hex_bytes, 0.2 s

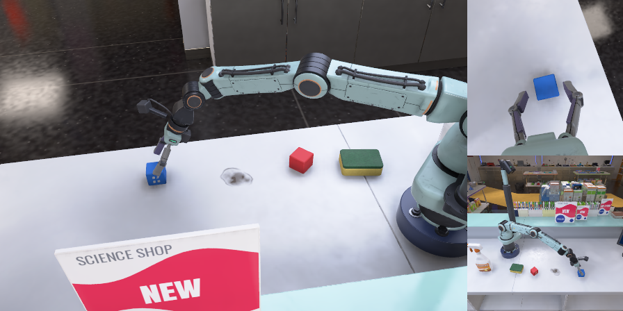R -215 659 743, -52 85 -6, -12 0 99, 64. Camera 721, -3 66 75, 100 5 0

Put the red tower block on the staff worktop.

73F7DF6097AD7A78CD4DB
